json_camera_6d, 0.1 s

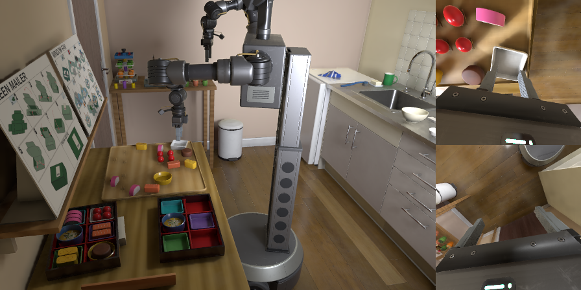R -58 -533 2039, -2 90 43, -11 43 -90, 110. L -193 -44 1667, -2 90 43, 9 -43 90, 44. Base. Camera 753, 2 -90 -43
{"right": {"position": [-0.058, -0.533, 2.039], "rotation": [0.993, 0.066, -0.094, -0.114, 0.429, -0.896], "gripper": 0.110}, "left": {"position": [-0.193, -0.044, 1.667], "rotation": [-0.996, -0.055, 0.068, 0.086, -0.430, 0.899], "gripper": 0.044}, "base": [0.000, 0.000, 0.000]}

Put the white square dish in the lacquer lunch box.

{"right": {"position": [-0.059, -0.533, 2.039], "rotation": [0.993, 0.066, -0.094, -0.114, 0.429, -0.896], "gripper": 0.110}, "left": {"position": [-0.194, -0.034, 1.670], "rotation": [-0.996, -0.056, 0.068, 0.086, -0.430, 0.899], "gripper": 0.044}, "base": [0.000, 0.000, 0.000]}
